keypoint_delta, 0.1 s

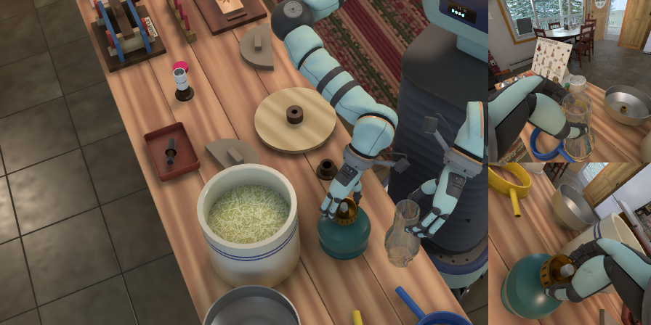R 79 1242 767, 0 100 0, -78 0 -63, 48, tips 21 9 104, 17 72 105, 2 68 105. L 182 1053 623, -64 77 2, 2 -1 100, 36, tips 13 -14 105, 17 -63 105, 3 -62 106. Base. Camera 1367, -8 81 58, 99 10 0

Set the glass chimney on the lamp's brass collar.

R500500500489500491512499510t497531492i500478497m501493499 L500499500500501486501500516t501488498i501508499m500504499 B500500500
